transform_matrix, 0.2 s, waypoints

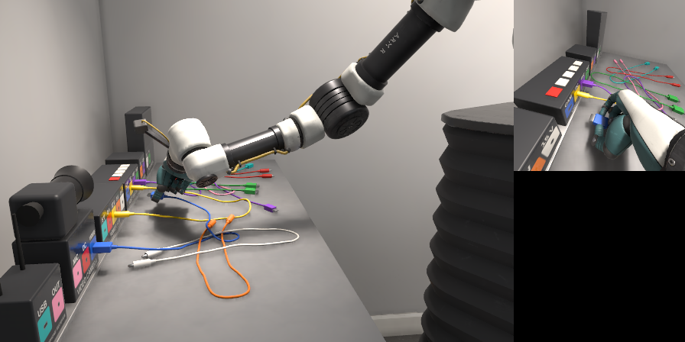R 345 -705 812, 36 -30 -88, -61 -79 2, 6, tips 16 33 106, 18 64 108, 7 45 63, -10 42 56, -22 41 51. Base. Camera 707 177 1132, -58 -77 -26, -80 60 0
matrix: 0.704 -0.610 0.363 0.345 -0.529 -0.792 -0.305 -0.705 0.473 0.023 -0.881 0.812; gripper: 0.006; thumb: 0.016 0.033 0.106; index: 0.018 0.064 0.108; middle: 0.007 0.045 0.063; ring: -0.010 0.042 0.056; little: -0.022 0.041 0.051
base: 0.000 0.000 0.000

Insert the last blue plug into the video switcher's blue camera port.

matrix: 0.696 -0.620 0.362 0.328 -0.545 -0.784 -0.296 -0.682 0.468 0.009 -0.884 0.799; gripper: 0.000; thumb: 0.017 0.039 0.103; index: 0.018 0.058 0.105; ring: -0.010 0.043 0.056; little: -0.021 0.041 0.051
